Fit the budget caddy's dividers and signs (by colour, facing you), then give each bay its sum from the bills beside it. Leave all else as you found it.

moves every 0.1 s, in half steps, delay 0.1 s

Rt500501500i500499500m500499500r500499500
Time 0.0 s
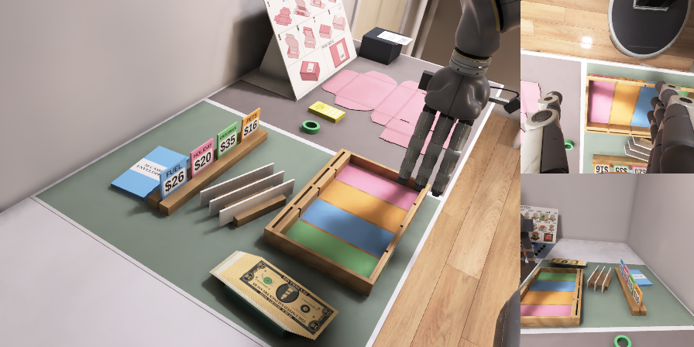C537 R593619426500600500453500412152t500408676i530590678m500590678r470590678e619505342

R491502500500506500500t500509500i500491500m500491500r500491500
R475504501500516500500t500512500i500488500m500488500r500488500
R462504501500522500500t500511499i500489499m500489499r500489499
R453506499500526500500t500508499i500490499m500490499r500490499
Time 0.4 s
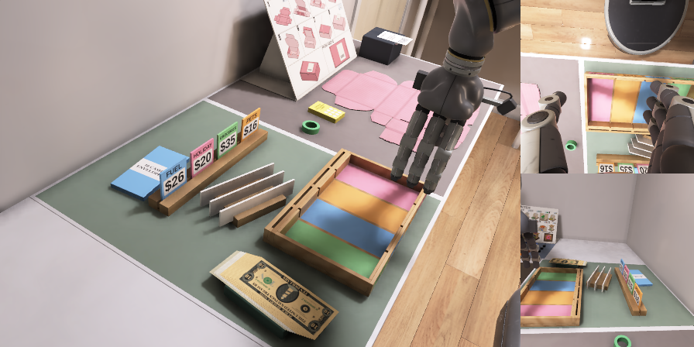C537 R588619426500600500444500417137t500418676i530578678m500578678r470579678e619505344

R451506500500530500500t500507500i500489500m500489500r500489500
R448506501500530500500t500507500i500488500m500488500r500488500
R449508500500530500500t500507500i500488500m500488500r500488500
R449508500502532501500t500507500i500488500m500488500r500488500
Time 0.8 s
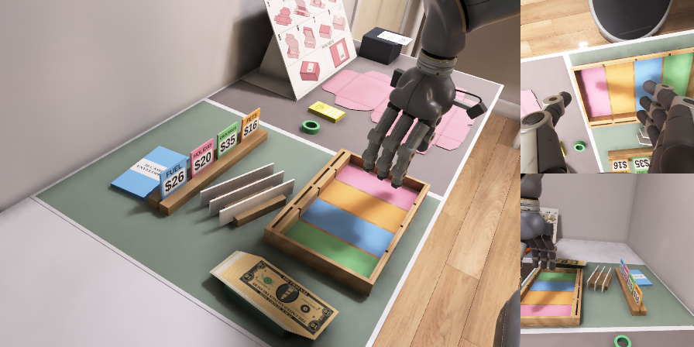C537 R577621426501600500426500433116t500426676i530565678m500565678r470565678e617506349

R448506501502532501500t500508499i500488500m500488500r500488500
R449506500499530502500t500508499i500488500m500488500r500488500
R449506500499530502500t500509499i500488500m500488500r500488500
R451506500500530500500t500510500i500488500m500488500r500488500
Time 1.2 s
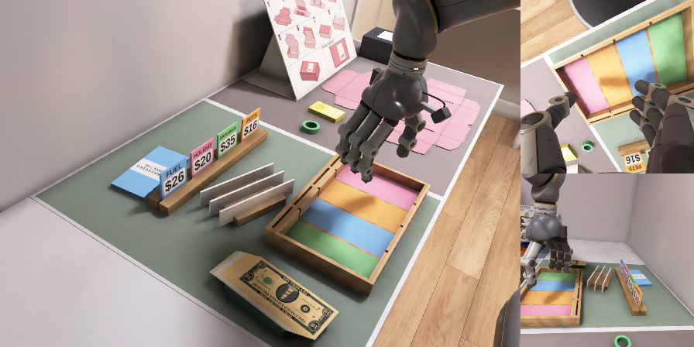C537 R566622426500600500412500453094t500435676i530552678m500552678r470552678e614507354

R450506502500530500500t500511500i500488500m500488500r500488500
R448508501502530501500t500511500i500488500m500488500r500488500
R451506500502530501500t500511500i500488500m500488500r500488500
R452506499499530502500t500512500i500488500m500488500r500488500
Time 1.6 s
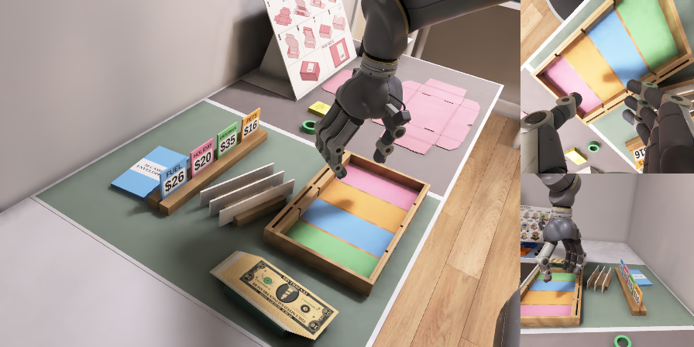C537 R554624427501600500403501475069t500446676i530538678m500538678r470538678e610509359

R451506500499528502500t500512500i500488500m500488500r500488500
R450506502502528501500t500512500i500488500m500488500r500488500
R451506500502530501500t500512500i500488500m500488500r500488500
R453506501500530500500t500512500i500489500m500489500r500489500
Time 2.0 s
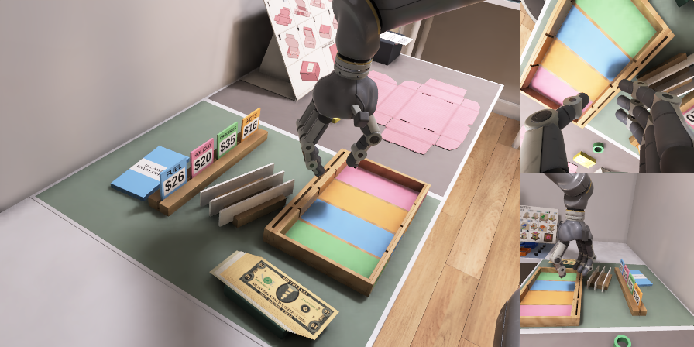C537 R543625427500600500400500498042t500459676i530524678m500524678r470524678e605512364

R453508501499528502500t500512500i500495500m500495500r500495500
R451506500499528502500t500512500i500495500m500495500r500495500
R453504499502528501500t500512500
R453506499502528501500t500512500i500498500m500498500r500498500
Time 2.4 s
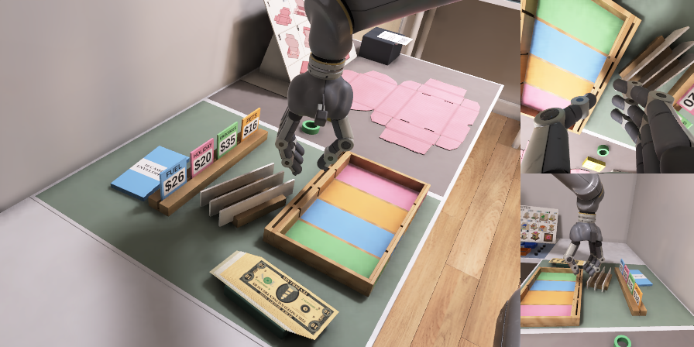C537 R532627427500600500402500521022t500472676i530517678m500517678r470517678e599515368

R455506500500528500500t500503499i500497499m500497499r500497499
R457506501500528500500t500509496i500494498m500494498r500494498
R462506501502528501500t500501500i500499500m500499500r500499500e481514515
R464506500501528503500t500508498i500497499m500497499r500497499e482514514
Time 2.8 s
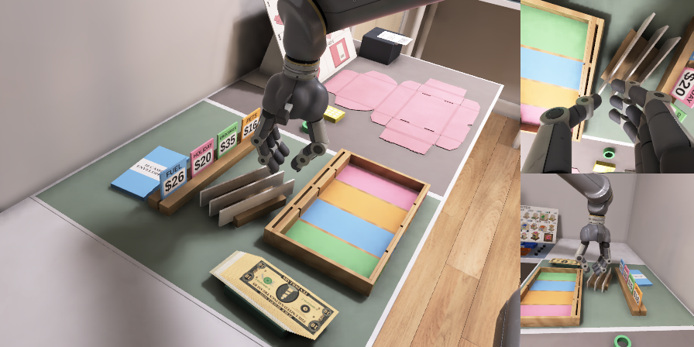C537 R523628427501600500409500542009t500480674i530513677m500513677r470513677e594518372

R466506501499526502500t500512496i500496498m500496498r500496498
R465506498500526500500t500498501i500502500m500502500r500502500
R469504500500528500500t500501500i500501500m500501500r500501500
R471504499500526500500t500495503i500505502m500505502r500505502
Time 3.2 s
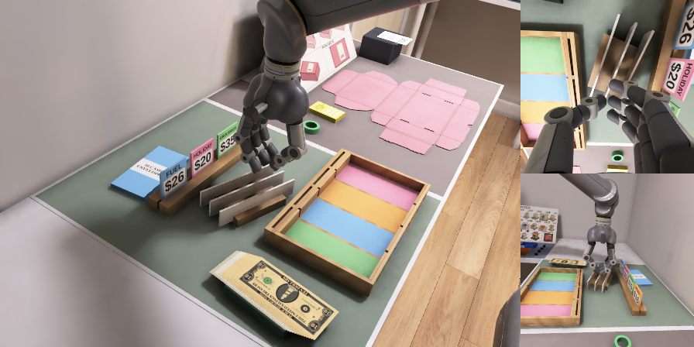C537 R515629427500600500420500560006t500484674i530513677m500513677r470513677e588521373

R470506501502524501500t500498502
R469508500502522501500
R469508500500520500500
R470510501500516500500
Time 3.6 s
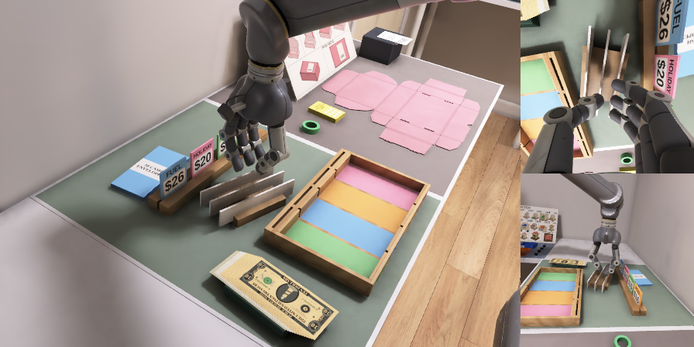C537 R509631427500600500432500573011t500482676i530516678m500516678r470516678e583524375

R470514501500512500500
R471514499500510500500
R480510499
R491504500501502503500
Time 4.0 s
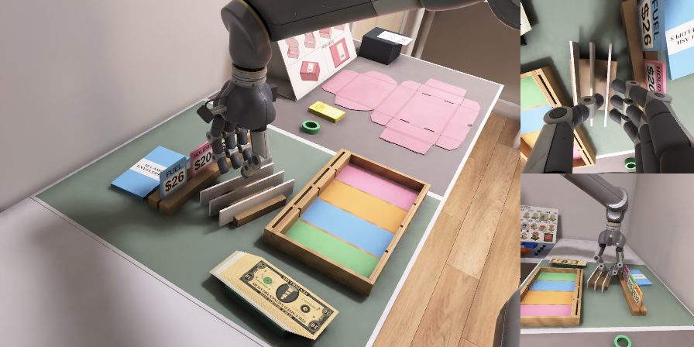C537 R503634427501600500437501578011t500482676i530516678m500516678r470516678e578528376

R500500500
hold
hold
R500508500
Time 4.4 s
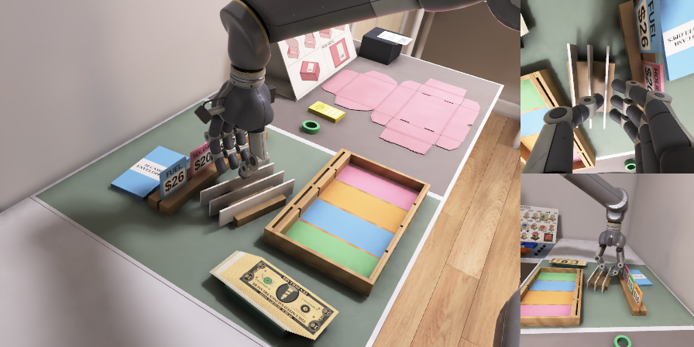C537 R503634427500600500438500578011t500482676i530516678m500516678r470516678e579528376

R500520500
R499530502
R499530502
R500520500
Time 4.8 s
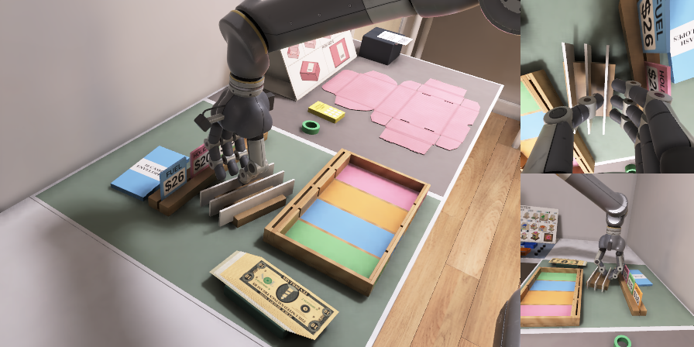C537 R502639427500600500438500578011t500482676i530516678m500516678r470516678e577529377

hold
hold
Ri500499500m500499500r500499500
Rt500504500i500495500m500495500r500495500
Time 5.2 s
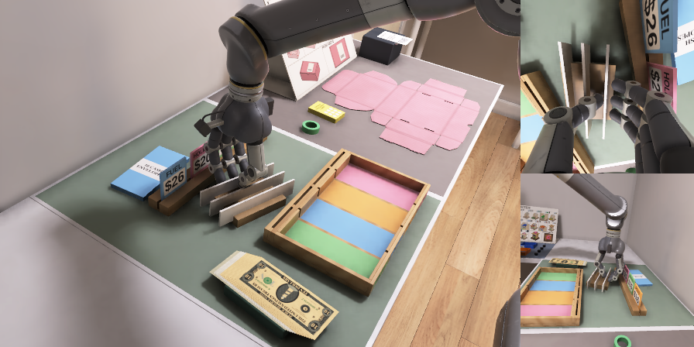C537 R502640427500600500438500578011t500482676i530516678m500516678r470516678e577530378

hold
Rt500504500i500495500m500495500r500495500
Rt500505500i500495500m500495500r500495500
Rt500501500i500499500m500499500r500499500
